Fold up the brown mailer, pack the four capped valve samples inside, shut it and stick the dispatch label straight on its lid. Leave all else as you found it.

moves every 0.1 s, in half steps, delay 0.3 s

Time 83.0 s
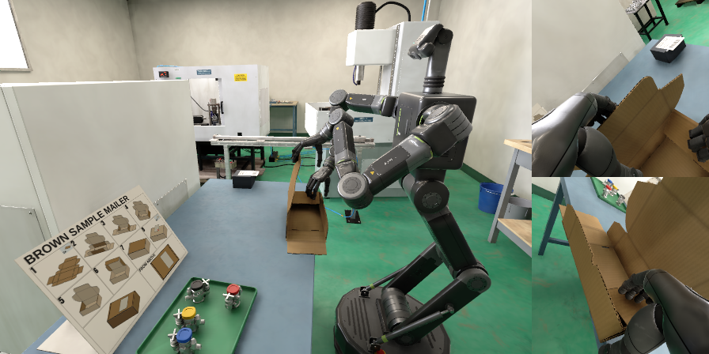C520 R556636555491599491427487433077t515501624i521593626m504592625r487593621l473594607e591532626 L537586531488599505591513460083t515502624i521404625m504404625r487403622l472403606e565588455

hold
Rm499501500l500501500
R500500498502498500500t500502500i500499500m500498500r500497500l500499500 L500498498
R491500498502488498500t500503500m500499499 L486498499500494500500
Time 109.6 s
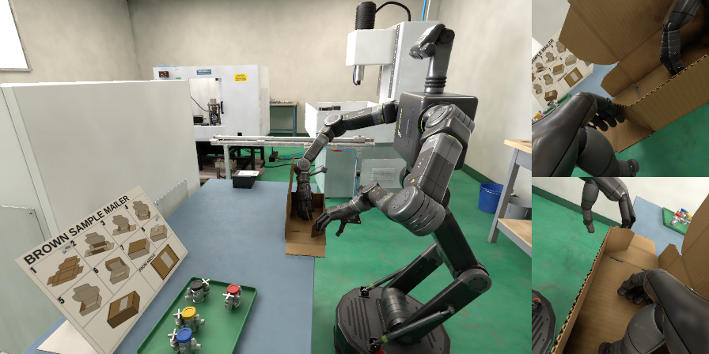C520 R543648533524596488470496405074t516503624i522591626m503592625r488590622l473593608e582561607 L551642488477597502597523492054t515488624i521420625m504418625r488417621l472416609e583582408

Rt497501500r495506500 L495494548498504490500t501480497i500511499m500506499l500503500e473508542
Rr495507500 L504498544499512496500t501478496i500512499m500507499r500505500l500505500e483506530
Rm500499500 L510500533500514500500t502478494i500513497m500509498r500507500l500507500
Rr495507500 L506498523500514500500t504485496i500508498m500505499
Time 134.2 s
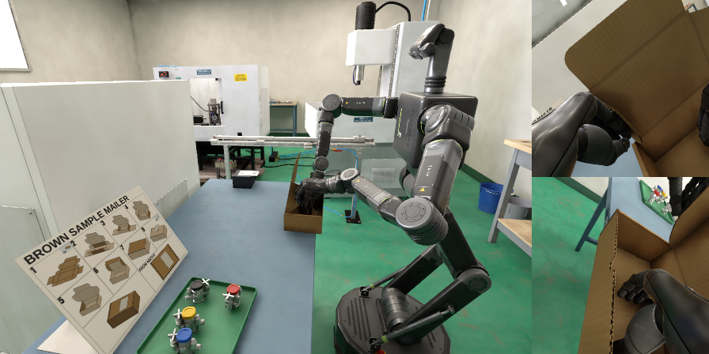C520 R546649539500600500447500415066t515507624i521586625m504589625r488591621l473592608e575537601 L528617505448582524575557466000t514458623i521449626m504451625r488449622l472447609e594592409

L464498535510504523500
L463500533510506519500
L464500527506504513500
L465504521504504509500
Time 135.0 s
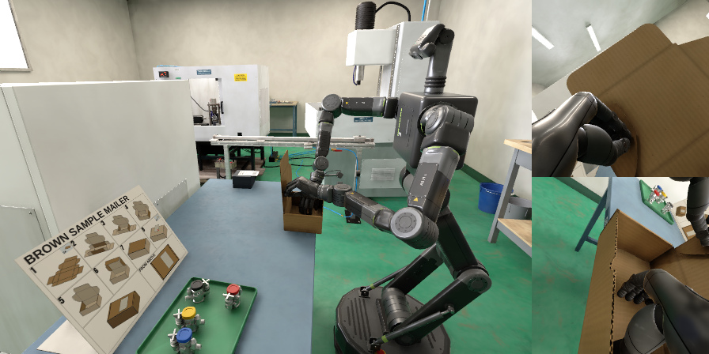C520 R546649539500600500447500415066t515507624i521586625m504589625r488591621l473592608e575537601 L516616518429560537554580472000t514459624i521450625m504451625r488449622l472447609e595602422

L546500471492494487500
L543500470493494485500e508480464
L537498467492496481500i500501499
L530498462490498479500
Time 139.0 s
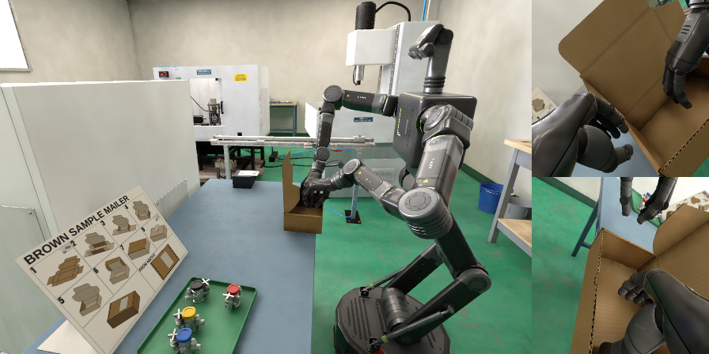C520 R546637539500600497444498417072t515503624i521590625m504590625r488591621l473592608e578525604 L539618498476596514583528452016t515469624i521438625m504438626r487437622l473435609e589579402

hold
hold
R508474509488500502500t500506500i500494500m500495500r500494500l500496501
R513452518481500506500
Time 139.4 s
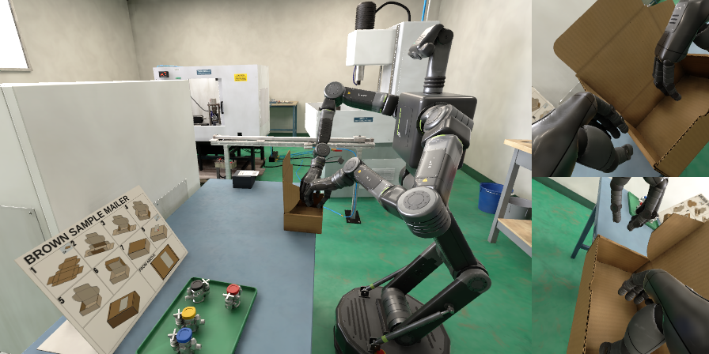C520 R546632539500600496444497417072t515503624i521590625m504590625r488591621l473592608e578523604 L541618498479597513583524451016t515469624i521438625m504438626r487437622l473435609e588579402

R518448529479500506500t500506500i500494500m500495500r500494500l500495501
R523454534481498506500t500505500i500494500m500495500r500495500l499495500
R526460540482500503500t500505500i500495500m500495500r500495500l499495500
R528466540484500503500t500504500i500495500m500495500r500495500l500496500
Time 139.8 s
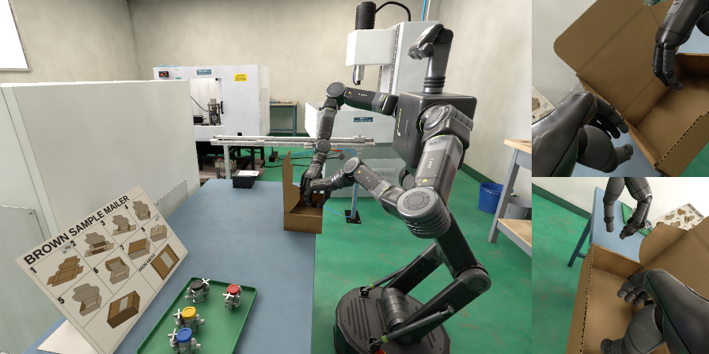C520 R548625542497599485445486418062t515509624i521585625m504586625r488585621l473588609e586525618 L541618498479597513583524451016t515469624i521438625m504438626r487437622l473435609e588579402

R530468539486500503500t500504500i500495500m500495500r500495500l500495500
R530470539488500502500t500504500i500495500m500495500r500495500l500495500e576532561
R519480525492500501500t500504500i500495500m500495500r500495500l500496500e554524541
Rt500504500i500496500m500495500r500495500l500495500
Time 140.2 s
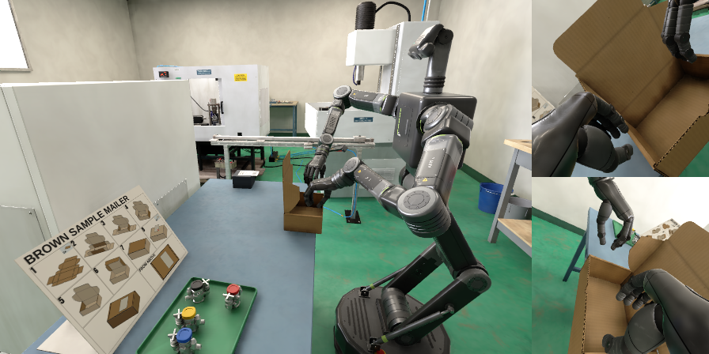C520 R553617550495596474445475420050t515514624i521578625m504579625r488579621l473581609e601530634 L541618498479597513583524451016t515469624i521438625m504438626r487437622l473435609e588579402

Rt500504500i500496500m500495500r500496500l500495500
Rt500504500i500496500m500495500r500496500l500495500
Rt500504500i500496500m500495500r500496500l500495500
Rt500504500i500496500m500495500r500496500l500495500
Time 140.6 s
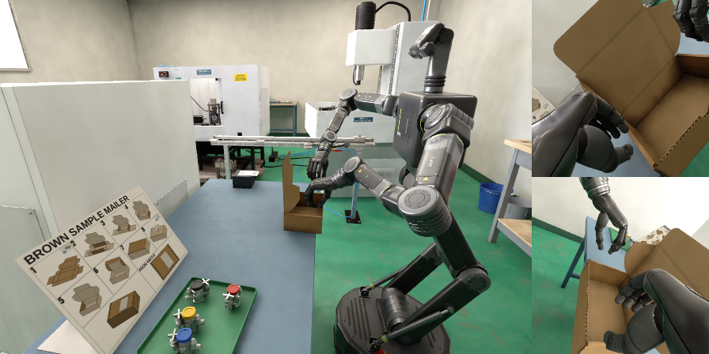C520 R556615553494595471445472421039t515519624i521572625m504573625r488573621l473575609e608533639 L541618498479597512583524451016t515469624i521438625m504438626r487437622l473435609e589579402

Rt500504500i500496500m500495500r500496500l500495500
Rt500504500i500496500m500495500r500496500l500495500
Rt500504500i500496500m500495500r500496500l500495500
Rt500504500i500496500m500494500r500496500l500495500
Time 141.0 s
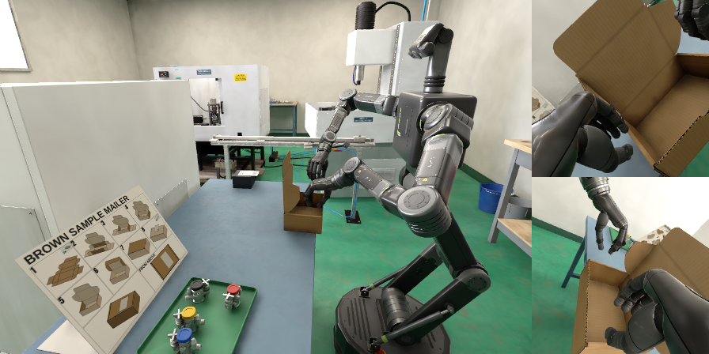C520 R556615553494595471445472421029t515523624i521567625m504567626r488568621l473569609e608533639 L541618498479597512583524451016t515469624i521438625m504438626r487437622l473435609e589579402

Rt500504500i500496500m500494500r500496500l500495500
Rt499504500i500496500m500494500r500496500l500495500
Rt499504500i500496500m500494500r500496500l500495500
Rt500505500i500495500m500494500r500496500l500495500
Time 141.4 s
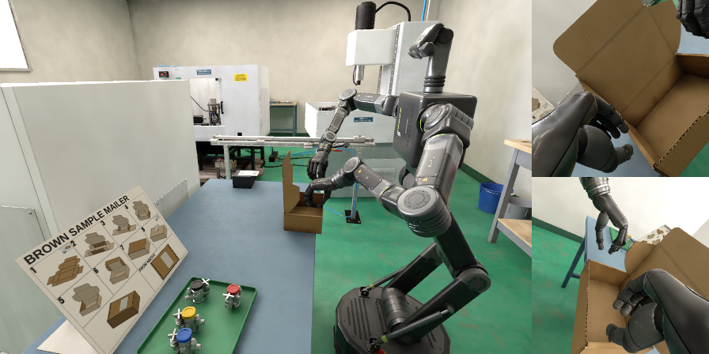C520 R556615553494595471445472421018t516528624i521562625m504560626r488563621l473562609e608533639 L541618498479597513583524451016t515469624i521438625m504438626r487437622l473435609e589579402

Rt500505500i500495500m500494499r500496500l500495500
R501498496498498500500t500505500i500495500r500496500l500495500
R504496489498496500500t500505500i500495500m500498500r500496500
R505492485496492499500t500505500i500495500r500496500
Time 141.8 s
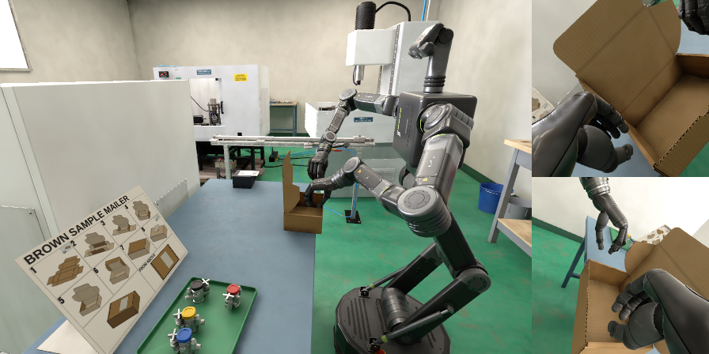C520 R556615553494595471445472421006t515533624i521557625m504552626r488558621l473556609e608533639 L541618498479597513583524451016t515469624i521438625m504438626r487437622l473435609e589579402

R506490479494490499500t500505500r500496500
R508490476494488501500t500505500r500496500e507536505
R510488476494488501500t500504499i500497499m500499499r500498500e509542504
R509488482496488501500t501513495i500492497m500497498e513546506
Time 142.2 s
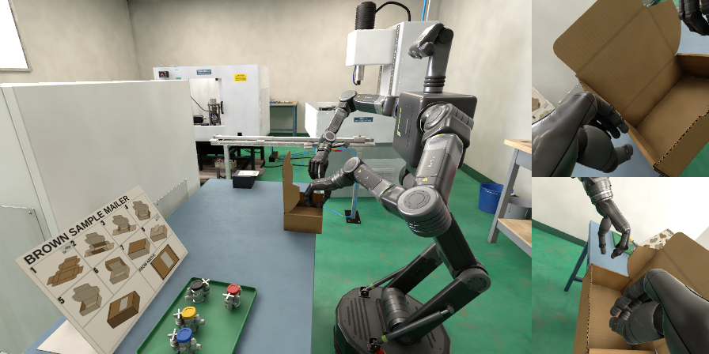C520 R556614549496595468449470419000t515539625i521552626m504550626r488553621l473553609e608536639 L541618498479597513583524451016t515469624i521438625m504438626r487437622l473435609e589579402

R506488489498488502500t501514494e515550503
R503492495498490502500t501506498i500495499m500499500e521554506
R499494506500494502500t501502500i499497499m501500500e523548506
R493496518504496501500e525546505
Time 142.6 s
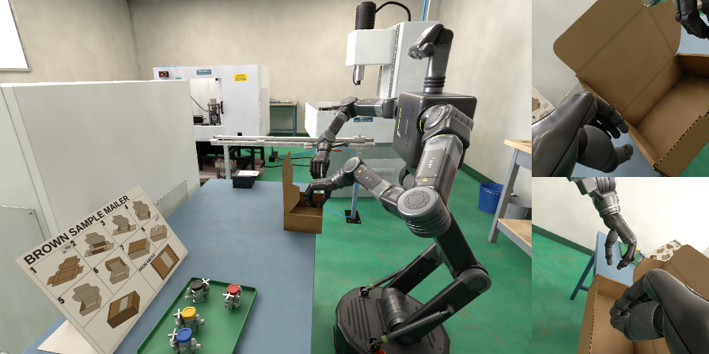C520 R558612545498594465458468415000t515543624i521551626m504549625r488551621l473553609e610545640 L541618498479597513583524451016t515469624i521438625m504438626r487437622l473435609e588579402

R489500528509500502500e529548505
R489504541513504502500e533546504
R487508551514508501500e538542505
R487510559516512501500e537538503
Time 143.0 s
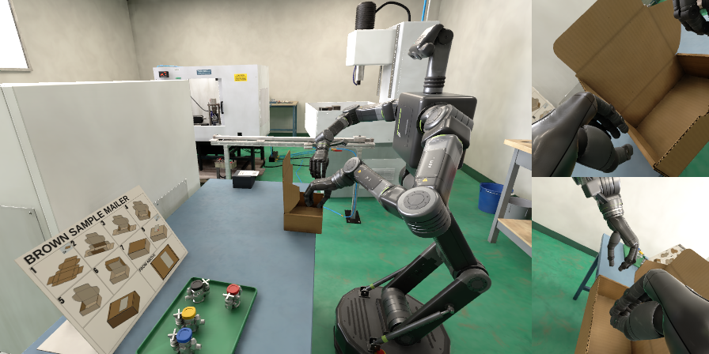C520 R556611549498595468461470413000t515541624i521551626m505550625r488551621l473553609e616556641 L541618498479597513583524451016t515469624i521438625m504438626r487437622l473435609e588579402

R486512566518514499500t500502499i500497499e535532504
R488512567518516499500e533528502
R490512565518516497500e531524502
R495510562516514497500t500503499e527518501
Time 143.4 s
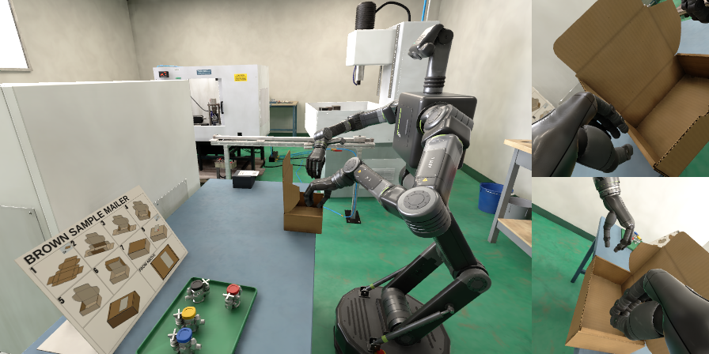C520 R553614561496598479454480414000t515541624i521551626m505550625r488551621l473553609e624564642 L541618498479597513583524451016t515469624i521438625m504438626r487437622l473435609e588579402

R496508554514514497500e523512502
R498506545512512498500t501504499e518510501
R498504533510508498500e514508501
R500502520506504499500e508504501
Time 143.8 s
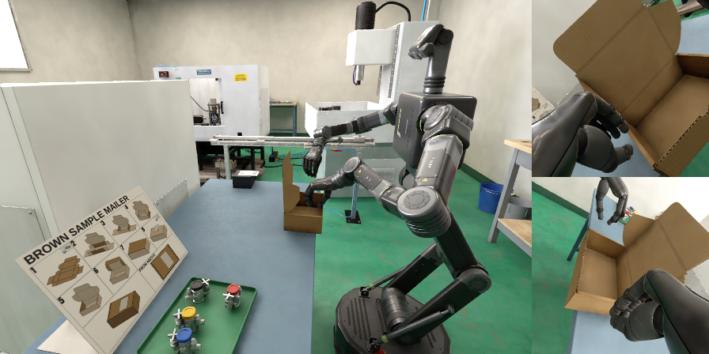C520 R552616575496600491444491418000t515541624i521551626m505550625r488551621l473553609e630568643 L541618498479597513583524451016t515469624i521438625m504438626r487437622l473435609e588579402

hold
hold
hold
Rt500503499
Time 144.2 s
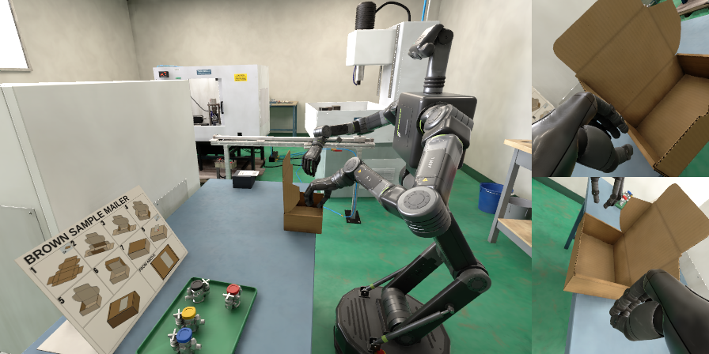C520 R552617580497600496441495420000t515541624i521551626m505550625r488551621l473553609e632569643 L541618498479597512583524451016t515469624i521438625m504438626r487437622l473435609e588579402

L500498502t500502500i500498500m500499500r500498500l500499500
R494502501 L504502511498506498500t500507500i500493500m500493500r500493500l500493500
R486506503500502500500 L508506521495512495500t500501500i500499500m500499500r500499500l500499500
R482510503t500501499i500499499m500501500r500501500l500501500 L511508528495514493500t500505500i500495500m500495500r500495500l500495500
R480510504t500500499i500501499m499502500r500502500l500502500 L512508530497514492500t500501500i500499500m500499500r500499500l500499500
R480510504t500495500i500506500m499507500r500506500l500505500 L511508528497514492500t500507500i500493500m500493500r500493500l500493500
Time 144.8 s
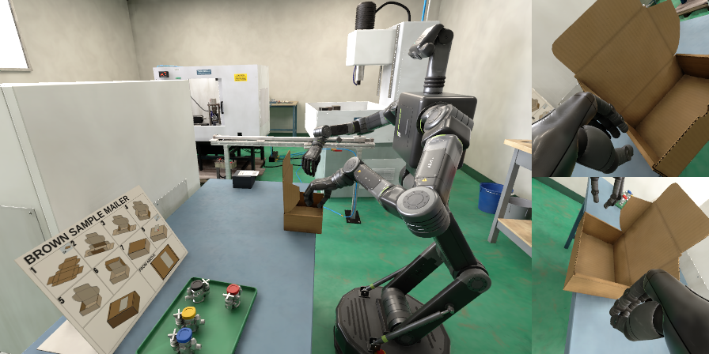C520 R551618581497600496440495420000t515541624i521551626m505550625r488551621l473553609e631570642 L542619499480597512582523448023t515472624i521434625m504434626r487433622l473431609e587580404

R482508503t500498501i500503500m500505501r500504500 L511508528495514495500t500501500i500499500m500499500r500499500l500499500
R479504506t500497500i500503500m500504500r500504500l500504500 L511508528495514495500t500506500i500495500m501495500r500495500l500495500
R475500509500500502500t500499500m500501500r500501500 L511508528495514493500t500501500i500499500m501499500r500499500l500499500
R473496509498500502500 L509506525495518495500t500507500i500494500m500494500r500494500l500494500
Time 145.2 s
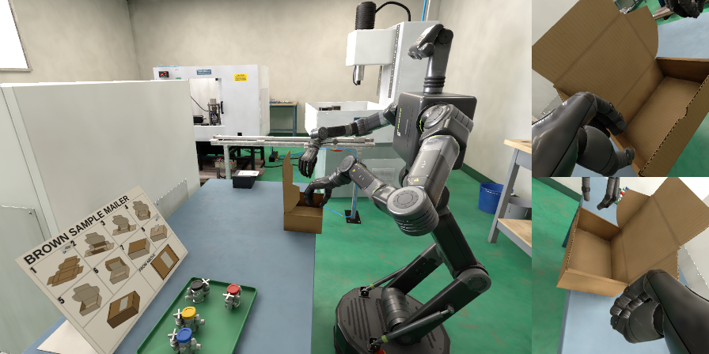C520 R546620581497600496440495420000t515539624i521555625m504554625r488555621l473556609e628572641 L544621506487599510577517439031t515476624i521430626m503430626r487429622l473427609e583581408

R471494509t501500500 L506506523495522495500t500501500i500499500m500499500r500499500l500499500
R471494509l500499500 L501506516495528495500t500506500i500494500m500494500r500495500l500494500
R471494509t500501500i500498500m500498500r500498500l500497500 L498506511495532497500t500501500i500499500m500499500r500499500l500499500
R471494509498500502500t500504500i500496500m500496500r500496500l500495500 L493504507495536497500t500506500i500494500m500494499r500494500l500494500
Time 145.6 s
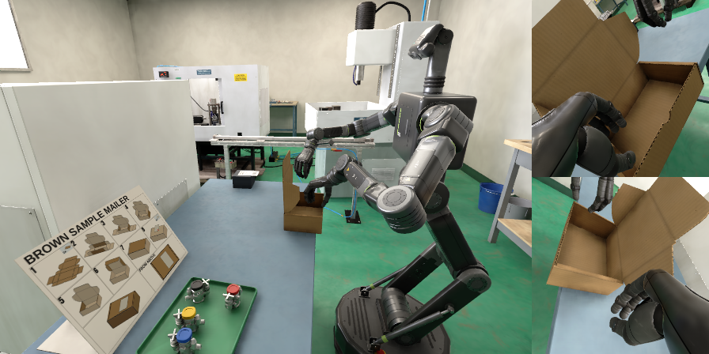C520 R541620583496600495440494420004t515537624i521556625m504556625r488557621l473559609e624573639 L546623512492599507570511429039t515480625i521426626m504426626r487425622l473423609e579582413

R471494509i500495500m500495500r500496500l500495500 L493504507495536497500t500501500i500499500m500499499r500499500l500499500e472468505
R474496511t500504500i500496500m500496500r500496500 L494502509495536497500t500506500i500494500m500494500r500494500l500495500
R473494509i500498500m500499500 L496504509495536497500t500501500i500499500m500499500r500499500l500498500
R473494509498500502500t501512496i499493498m500497499 L496504509495536497500t501507500i500494500m500494500r500494500l500494500
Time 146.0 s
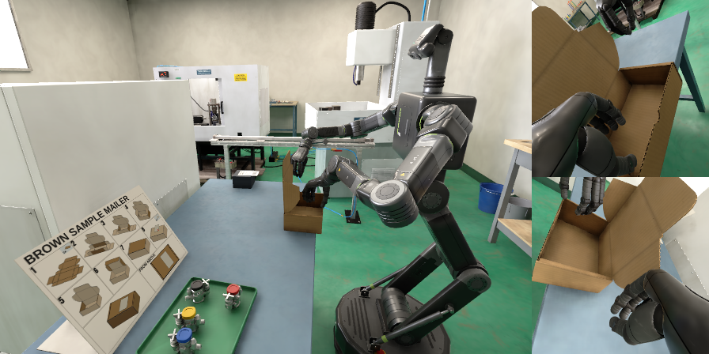C520 R534620585496600494440493420000t515540624i521554625m504553625r488554621l473555609e620573637 L546624514496600505551506414048t515485625i521422626m504422625r487421622l473419609e573576414

R473494509t503523490i498487494m501494497 L493506507496536499500t501502500i500499500m500499500r500499500l500499500
R478496502t503526487i498484493m501493496 L489530506498526498500t500507500i500494500m500494500r500494500l500495499
R480494493t503516493i499489495m500496498 L487560505498514498500t500507500i500493500m500493500r500492500l500495499
R485496486t502506498i501494498m500498500 L489570504m500493500
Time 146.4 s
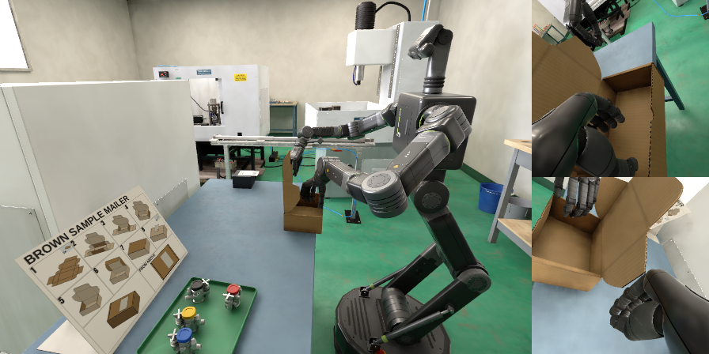C520 R528619588495600493440492420000t515543624i521552626m504550625r488551621l473553609e616574634 L544626516499600501526501403057t515489625i521417626m504417625r487417622l473413609e568572417

R490496481t501500499i502497499m499500500 L492564501500502500500l500497499
R492496479t501500499i501497499 L494556499
R492496477 L496552499
R490496477t500501499 L496542501
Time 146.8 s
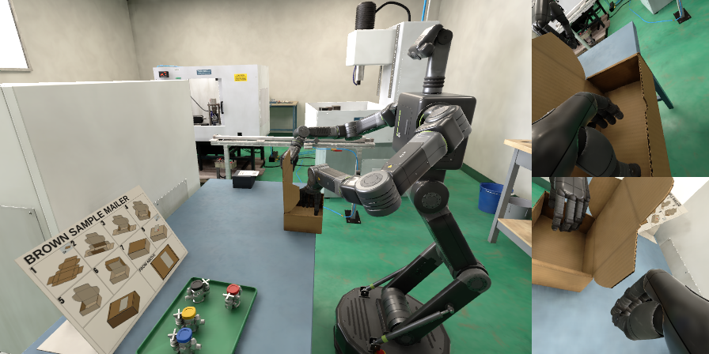C520 R524619587495600493440492420000t514544623i521553626m504550625r488551621l473553609e612574632 L541638518501600500516500401071t515496625i521410626m504410625r487409622l473408608e568577422

R490496477m501500500 L498528500
R492496477 L500518500
R492498479 L504520497
R494498487t501502500 L503522495i500499500
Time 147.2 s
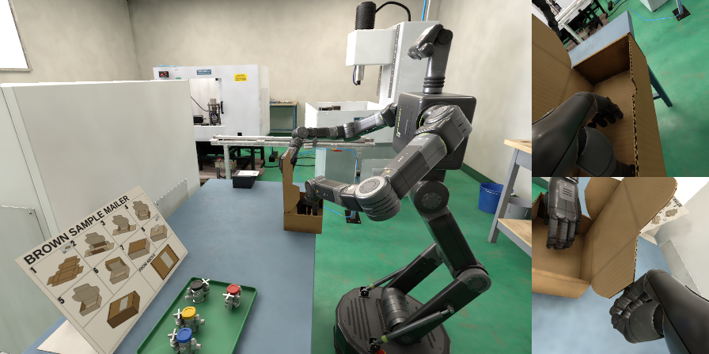C520 R522618582495600493440492420000t514542623i521552626m503550625r488551621l473553609e609575630 L540648518501600500516500401072t515497625i521410626m504410625r487408622l473409609e569580424

R497500494 Li500498500m499497501
Rt501503500 Lm499496501
Rm500499500 Li500497499
Lt500498500m499495501
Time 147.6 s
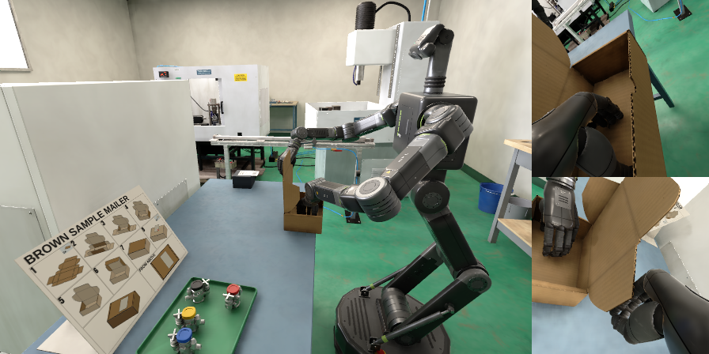C520 R520618579495600493440491420000t515542623i521552626m504550625r488551621l473553609e607575628 L540648518500600501516501401072t515498624i521411626m504412625r487408622l473409609e569581424

Li500496499m499494501
Li500499500
R496500501 Lt500497500i500501500m499493501
Li500502501
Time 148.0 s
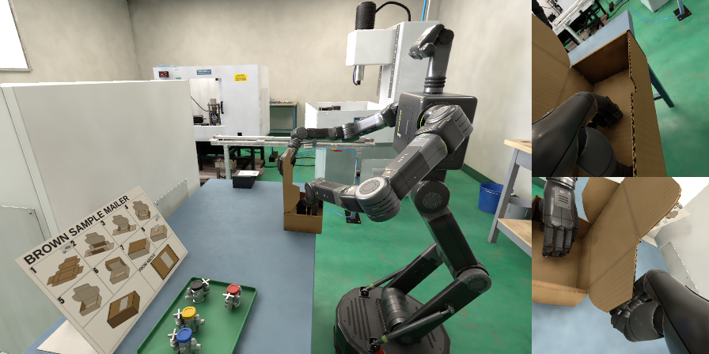C520 R520618579495600493440491420000t515542624i522552626m504550625r488551621l473553609e607575628 L540649519500600501516501401073t515499624i521409625m504412625r487408622l473409609e569581424

Lt500496501m499492502
hold
Lm499492502
R510500498500504500500 Lm499491502
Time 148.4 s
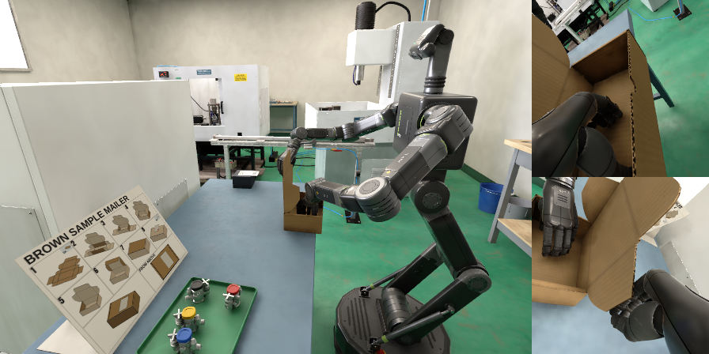C520 R520618579495600493440491420000t515542624i522552626m504550625r488551621l473553609e607575628 L540649518500600501516501401073t515498624i521409625m504411625r487408622l473409608e569581424

R531500492500510500500
R547502489500518500500t500502499e544496530 Lm499490501
R548502487500524500500e546494530 Lt499496500
R544502484498528500500
R535502481498532500500 Lm499490501
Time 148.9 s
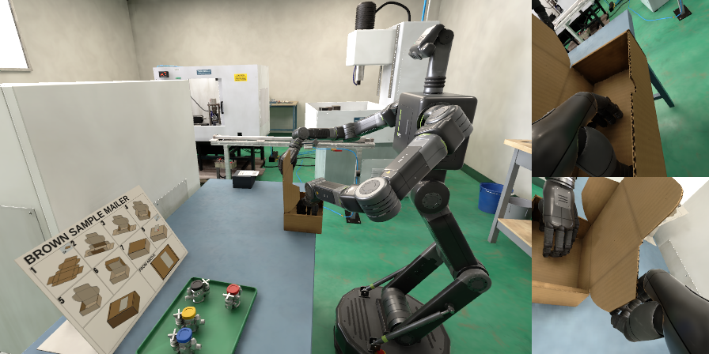C520 R524618578494600494436491423000t515542624i522552626m504550625r488551621l473553609e613575632 L540648518500600501516501401072t515498624i521409626m504411625r487408622l473409608e569581424

R531502478498534500500
R530500476496536503500
R526498477495536507500
R522494474494534511500
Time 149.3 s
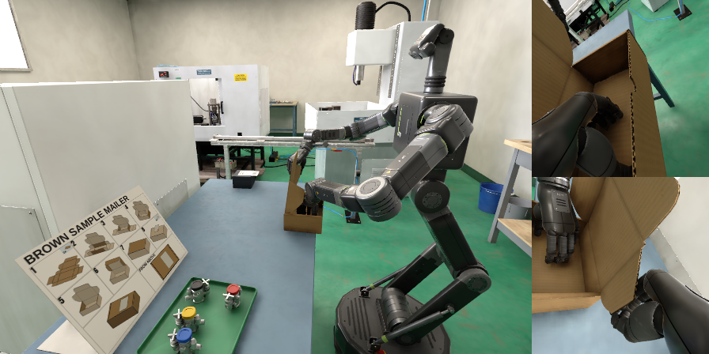C520 R533619575492600495421491439000t515542623i521552626m504550625r488551621l473553609e621576635 L540648518500600501516501401073t515498624i521410626m504409625r487408622l473409608e569581424

R515492471493532516500 Lt499495501
R511492470493532518500
R507492470495532519500t501503499 Li500500499
R505492471496530521500
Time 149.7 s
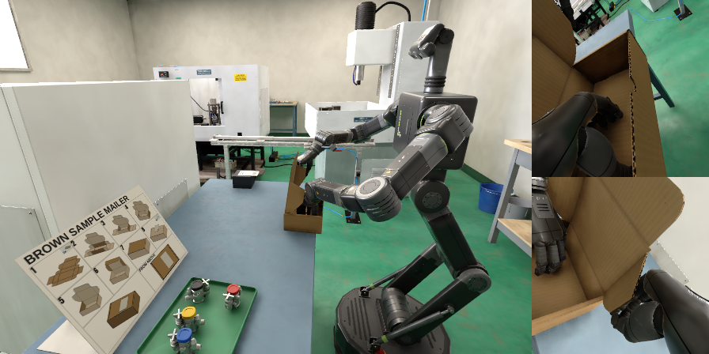C520 R538618570484599494409483462000t515542623i521552626m504550625r488551621l473553609e627582634 L540648518500600501516501401074t515498624i521410626m504408625r487408622l473409608e569581424

R501492471498530521500e513554459 Lt500496500m500498501
R499492474498530521500e509556451 Lt500492500i500503500m500502500
R497494472498528525500e513556447 Lt500489500i500505501m500504500
R493498471499520529500 Lt500491500i500503501
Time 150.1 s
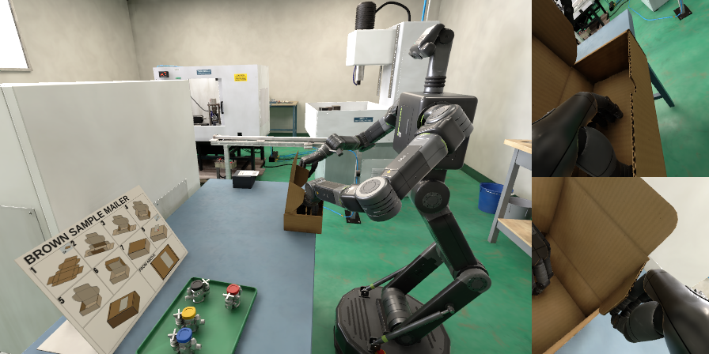C520 R540617564469595495406468484000t515542623i521552626m504550625r488551621l473553609e630592627 L540648518500600501516501401074t515497625i521410625m504407625r487408622l473408608e569581424

R488500468500512533500 Lt500493501i500501501m500503501
R484502468503508536500 Lt500495500
R478502469503504536500 Lt500496500i500499500m500501500
R467502474502498534500 Lt500497500
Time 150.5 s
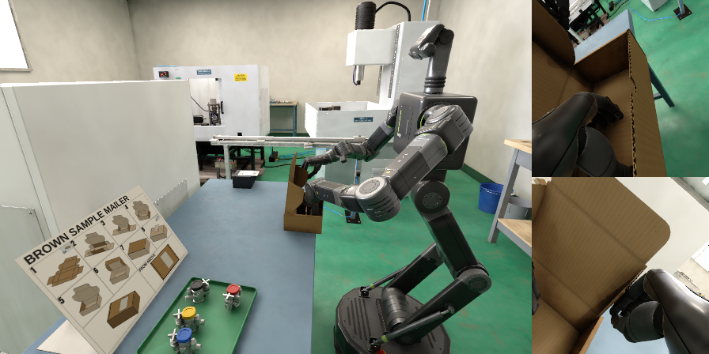C520 R538615559451587500413451501000t515542623i521552626m504550625r488551621l473553609e634603617 L540648519500600501516501401072t515498624i521412625m504409625r487408622l473408608e569581424

R457504477502496530500
R454504482501496526500t500503499 Lt500498501
R455506486500494520500 Li500498500
R458506493501494514500e483502487
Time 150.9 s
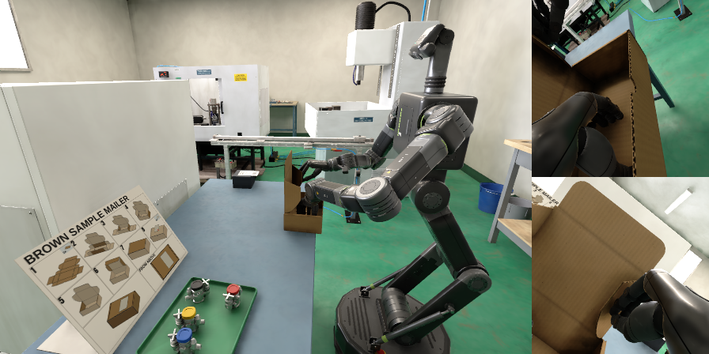C520 R532614553430572501428430501000t515542623i521551625m504550625r488551621l473553609e638609608 L540648519500600501516501401072t515498624i521412625m504409625r487408622l473408608e569581424

R461506499500496510500e480500491
R463506499499496508500
R480504500498498502500 Lt500499500
R513500504499502494500t500502499
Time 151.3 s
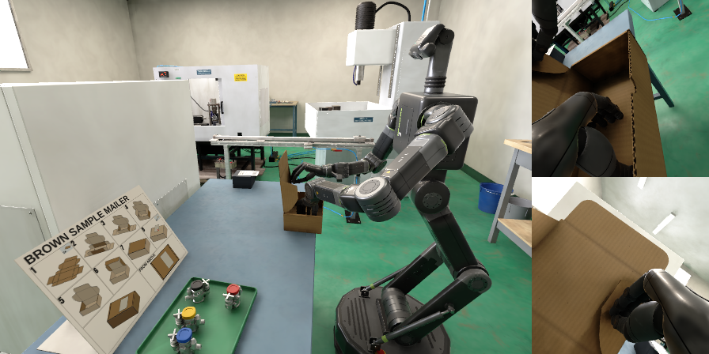C520 R523615550421561499439421498000t514542623i521551625m504550625r488551621l473553609e635611604 L540648519500600500516500401072t515497625i521412625m504409625r487408622l473408608e569581425

R540498507500506488500i500499500
R552496509501506484500
R553496511501504482500
R548496518500504480500
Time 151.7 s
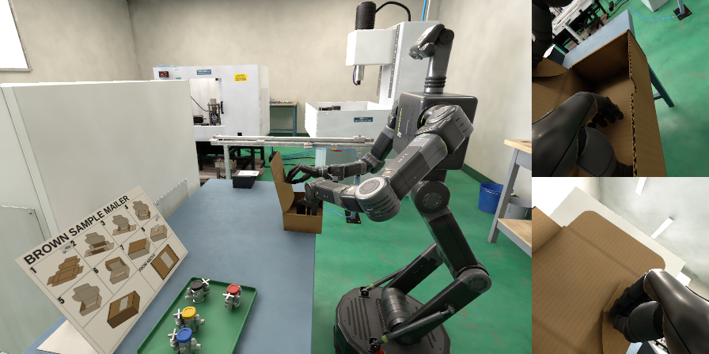C520 R523615551421562498438421499000t514542623i521551625m504550625r488551621l473553609e636611605 L540648519500600501516501401072t515498624i521412625m504409625r487408622l473408608e569581425

R541496525500504476500
R536496532501502473500e501470549
R534496539501500471500
R527494546500500469500t501503500
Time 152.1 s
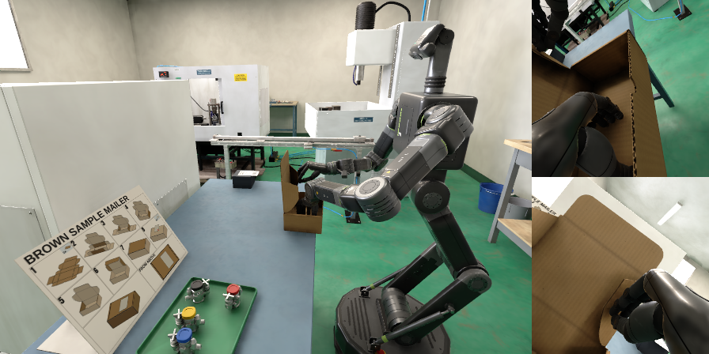C520 R535615554430572501428430501000t514542623i522551626m504550625r488551621l473553609e640608611 L540648519500600501516501401072t515498624i521412625m504409625r487408622l473408608e569581425

R517494539500500476500
R508496519500500488500
R501498504
R498498498500500498500i499497499
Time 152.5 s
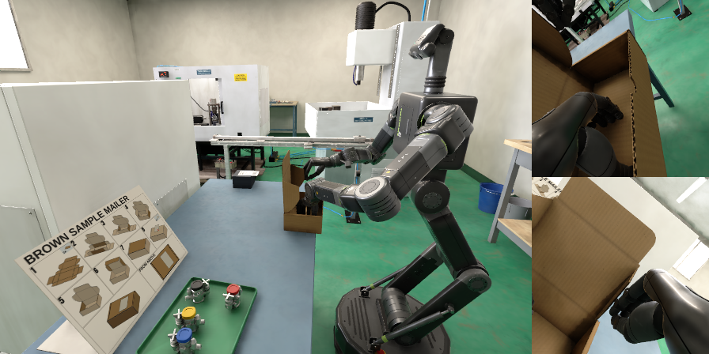C520 R542614562447585501415447502000t515542623i522552626m504550625r488551621l473553609e640600621 L540648519500600501516501401072t515498624i521412625m504409625r487408622l473408608e569581425

hold
R496500501
R502492498500498500500i500498499m500500499
R514470487500496500500t500499500i500501500m500503500r500503500l499503500
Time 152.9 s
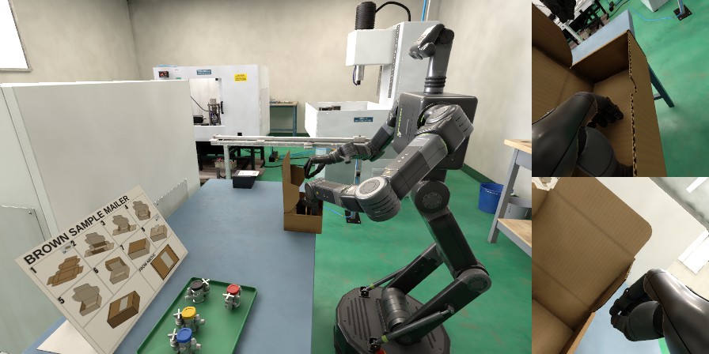C520 R543614564450587501414450502000t515542624i521552626m504550625r488551621l473553609e639600622 L540648519500600501516501401072t515498624i521412625m504409625r487408622l473408608e569581425

R523454482500494500500t500495500i500507501m500506500r500505500l500505500
R525450479500492500500t500490500i500509501m500510501r500508500l498509500
R518448478t500494500i500504499m500505500r500505500l500505500
R506442477501498496500t500492500i500507499m500507500r500508500l500507500e453498488
